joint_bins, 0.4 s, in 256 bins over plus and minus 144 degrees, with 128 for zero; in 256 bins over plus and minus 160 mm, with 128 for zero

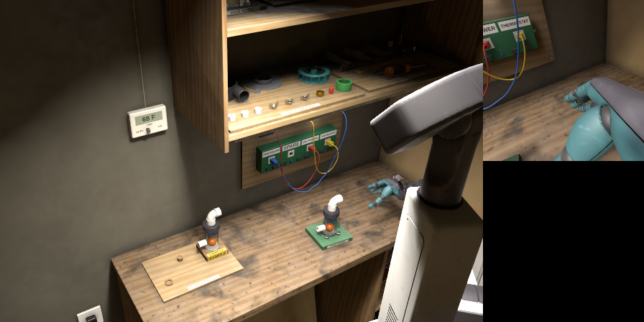R joints 20 82 92 53 -49 -9, 737 -85 133, 24 70 -67, 94 -33 0, 93, tips 15 -10 122, 21 104 119, 4 105 123, -12 107 119, -28 101 98. Torso joints 696. Base. Camera -612 549 1160, 84 -10 -53, -11 -99 0

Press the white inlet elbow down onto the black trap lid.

done
